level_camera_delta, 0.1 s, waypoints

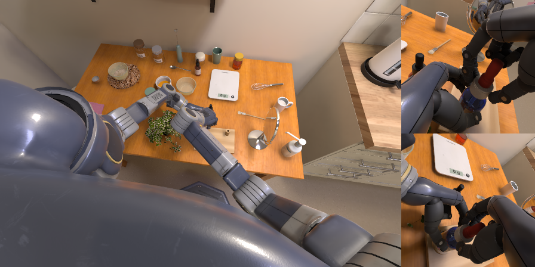R 15 659 340, 0 100 0, 67 0 74, 30, tips 15 24 124, 23 69 125, 6 69 125, -10 40 66, -21 40 60. L 15 709 345, 30 56 -77, -93 0 -36, 37, tips 15 -19 124, 24 -71 125, 7 -71 125, -10 -43 56, -22 -42 50. Base. Head 22 66. Camera 783, 0 91 41, 100 0 0

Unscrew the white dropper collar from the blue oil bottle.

R501500500500499500496t500502500i500498500m500498500r500500500l500500498 L500500500500500500485t503467490i498515496m499515495r500501500l500500500 B500500500 E500500
